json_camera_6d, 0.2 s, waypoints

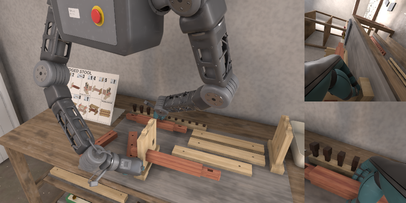R 17 112 1178, -31 76 57, 38 -45 81, 46, tips 15 16 124, 24 77 125, 6 77 125, -10 40 66. L -56 285 847, 25 39 89, -96 -2 28, 0, tips 10 -41 124, 17 -47 124, 6 -45 63, -10 -43 56. Base. Camera 721, 0 -87 -49
{"right": {"position": [0.017, 0.112, 1.178], "rotation": [-0.868, -0.474, 0.149, 0.384, -0.452, 0.805], "gripper": 0.046, "thumb": [0.015, 0.016, 0.124], "index": [0.024, 0.077, 0.125], "middle": [0.006, 0.077, 0.125], "ring": [-0.010, 0.040, 0.066]}, "left": {"position": [-0.056, 0.285, 0.847], "rotation": [-0.126, 0.921, -0.368, -0.959, -0.019, 0.282], "gripper": 0.000, "thumb": [0.010, -0.041, 0.124], "index": [0.017, -0.047, 0.124], "middle": [0.006, -0.045, 0.063], "ring": [-0.010, -0.043, 0.056]}, "base": [0.000, 0.000, 0.000]}

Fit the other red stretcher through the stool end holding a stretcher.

{"right": {"position": [0.018, 0.112, 1.178], "rotation": [-0.868, -0.473, 0.150, 0.385, -0.452, 0.805], "gripper": 0.044, "thumb": [0.015, 0.019, 0.124], "index": [0.024, 0.075, 0.125], "middle": [0.006, 0.074, 0.125], "ring": [-0.010, 0.040, 0.065]}, "left": {"position": [-0.057, 0.289, 0.851], "rotation": [-0.132, 0.920, -0.369, -0.960, -0.025, 0.280], "gripper": 0.000, "thumb": [0.016, -0.056, 0.119], "index": [0.020, -0.034, 0.119], "middle": [0.006, -0.045, 0.063], "ring": [-0.010, -0.043, 0.057]}, "base": [0.000, 0.000, 0.000]}
